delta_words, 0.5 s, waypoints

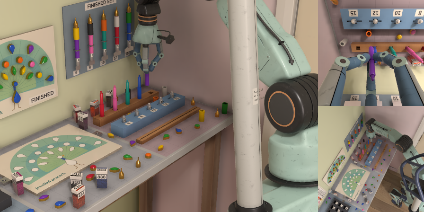R -28 600 1614, 0 100 1, -93 0 -37, 8, tips 0 -11 145, 11 6 146, -11 6 146. Camera 733, 1 41 91, 100 -2 0

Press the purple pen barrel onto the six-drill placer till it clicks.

R left 44 up 23 near 135 tipaway 0 close 8t500513493i482489488m517491489
